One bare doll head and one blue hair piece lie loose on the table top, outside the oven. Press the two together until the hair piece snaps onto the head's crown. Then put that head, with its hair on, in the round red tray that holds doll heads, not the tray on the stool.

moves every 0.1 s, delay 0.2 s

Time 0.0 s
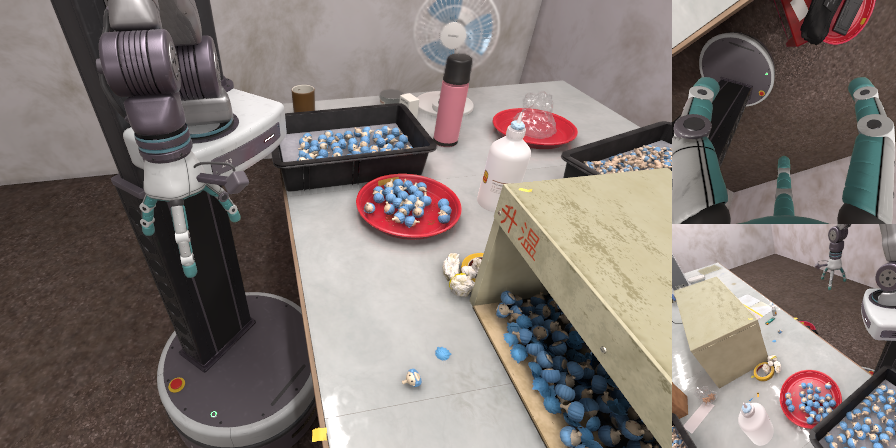C539 R451595358501600495429497430119t500431623i559534623m441534623e443497401

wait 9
R501500500500499500500t500501500i499500500m501500500
R504502499499495500500t500512500i490494500m510494500
R510505498498490500500
R520510497496480500500t500510499i491495499m509495499
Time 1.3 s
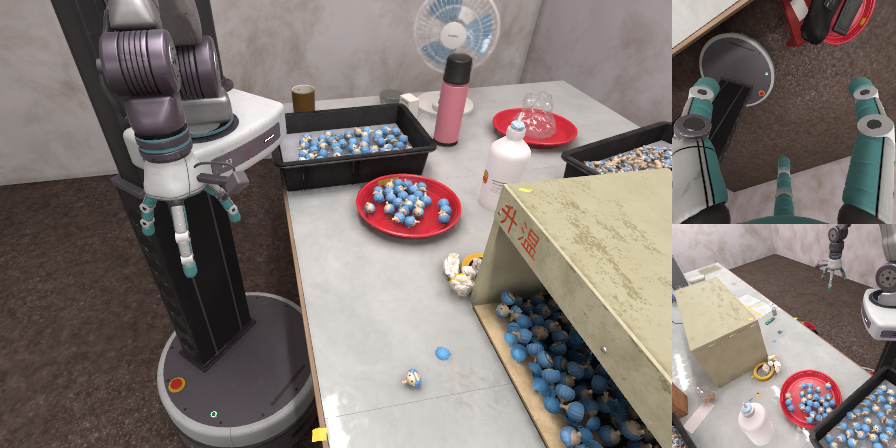C539 R452595358501600495429497429119t500433623i558534623m442534623e444497401

R529513497495472500500t500506499i491495499m509495499
R533515496493467501500t500506500i490494500m510494500
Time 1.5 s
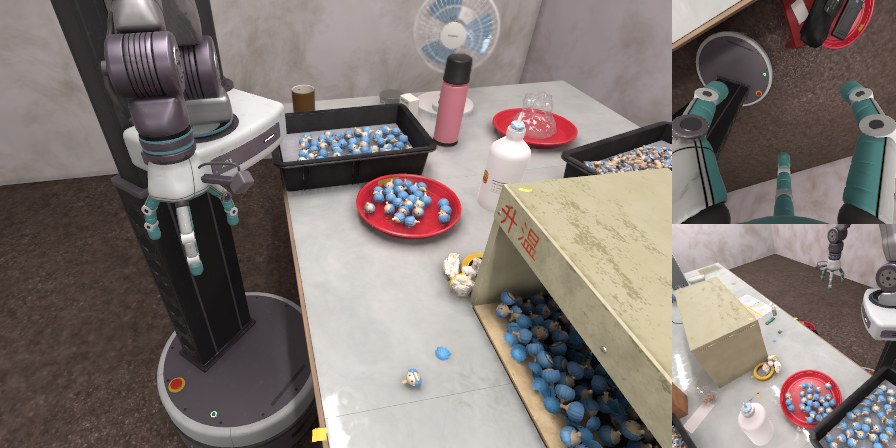C539 R454597357501600494436496423102t500442623i550529624m450529624e445498400

R535516496493466501500t500505500i489494499m511494499
R535517496492466501500t500506500i489494495m511494495
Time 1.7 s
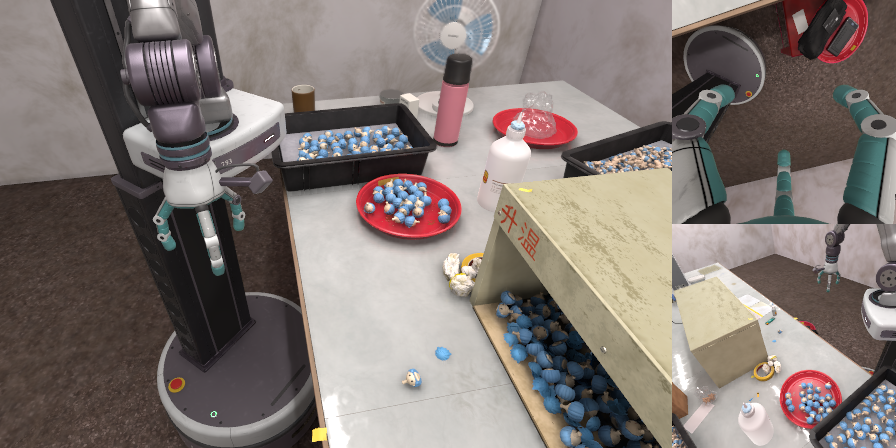C539 R460600356503599490454493411091t500446623i545526623m455526623e449499398

R536516496492467501500t500507500i489494491m511494491
R536516496492467501500t500508499i489494490m511494490
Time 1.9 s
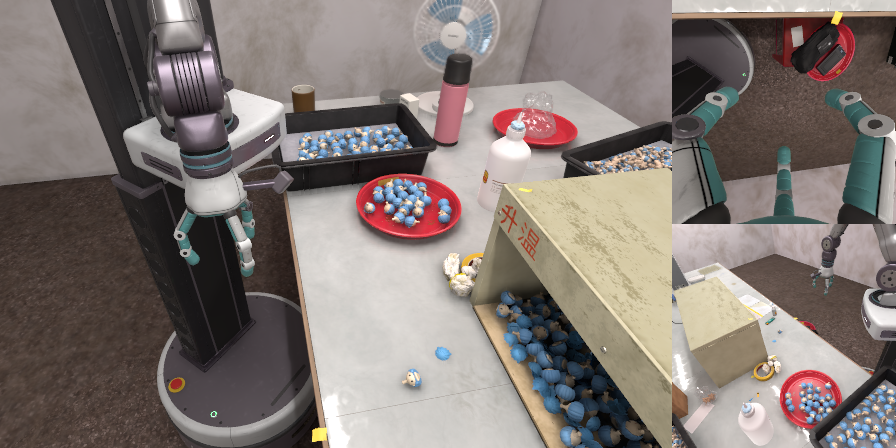C539 R467603355505599486477488403079t500450623i538522623m462522623e452501396

R537516496491467501500t500509496i490494493m510494493
R537517496491467501500t500509493i497498496m503498496
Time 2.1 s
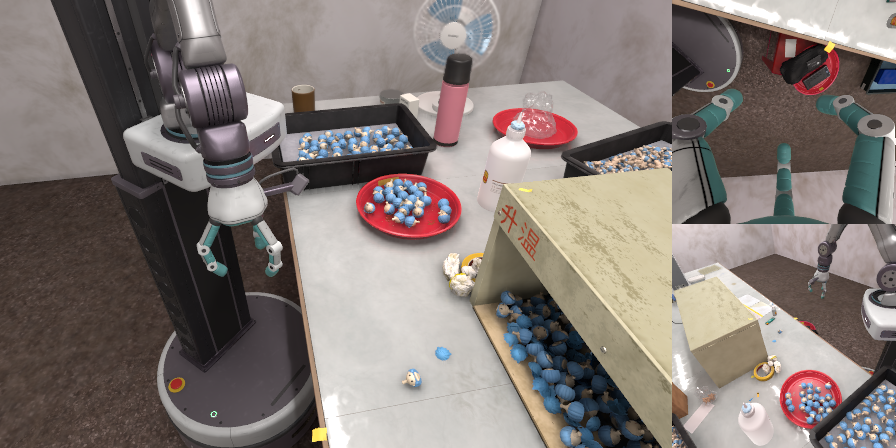C539 R474606354508598482500482402064t500454623i530518617m470518617e457504394

R538517496490467502500t500510491i498499498m502499498
R538517496490468502500t500511492i498499499m502499499
